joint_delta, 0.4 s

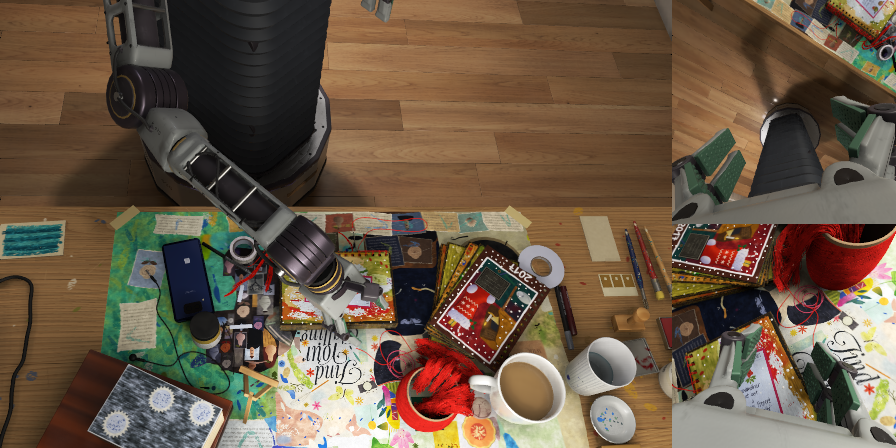R joints 45 34 -16 61 53 -77 -6, 771 -439 45, 44 25 -86, 8 -97 -24, 66. L joints 114 10 -90 83 -67 96 -105, 500 -90 344, 0 0 -100, 0 -100 0, 112. Torso joints 251. Camera 890 -808 1028, -24 42 -88, 75 66 11

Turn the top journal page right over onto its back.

R496509505542502471527499 L500500500500500500500500
